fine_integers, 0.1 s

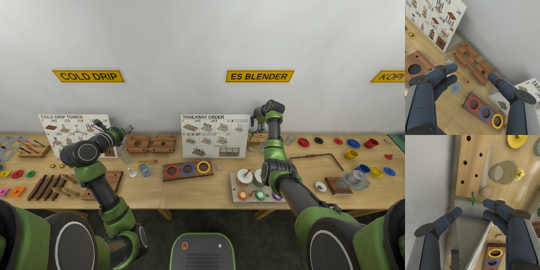R 742 -339 167, 0 -1 -100, -96 -29 0, 38, tips 0 -28 145, 12 27 146, -12 27 147. L 525 364 364, 63 25 -74, 59 -77 25, 55, tips 0 37 145, 12 -35 147, -12 -35 147. Base. Head 0 52. Camera 110 0 896, 62 0 -79, 0 -100 0
74208,-33867,16682,25174,-18669,41,3779,0,-2807,14541,1151,2705,14648,-1151,2659,14666,52518,36392,36395,27212,10741,11381,5485,0,3654,14502,1152,-3533,14682,-1151,-3549,14663,0,0,0,-11,9005

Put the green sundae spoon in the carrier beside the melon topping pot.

74220,-33802,14986,25225,-18705,-56,2779,0,-2313,14541,1151,2209,14648,-1152,2164,14666,52507,36395,36409,27209,10741,11389,5538,0,3671,14503,1151,-3569,14687,-1151,-3584,14667,1,3,2,-9,9007
